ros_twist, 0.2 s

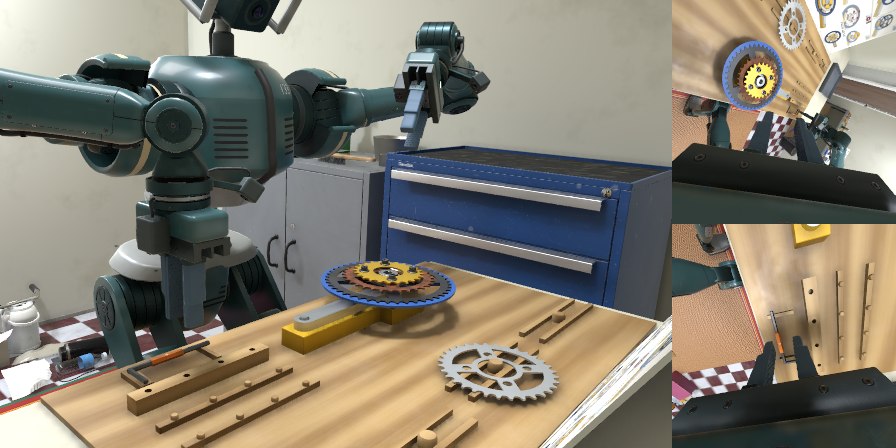R 354 -306 71, 1 0 -100, 100 0 1, 26. L 379 83 257, 24 -66 -71, 24 -66 71, 30. Base. Camera 875 -647 321, -64 73 -23, 75 67 4

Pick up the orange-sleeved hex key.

right_twist: {linear: {x: -0.027, y: -0.038, z: -0.086}, angular: {x: 0.00, y: 0.00, z: 0.00}}
right_gripper: {position: 0.026}
left_twist: {linear: {x: 0.000, y: 0.000, z: 0.000}, angular: {x: 0.00, y: 0.00, z: 0.00}}
left_gripper: {position: 0.030}
cmd_vel: {linear: {x: 0.000, y: 0.000}, angular: {z: 0.00}}
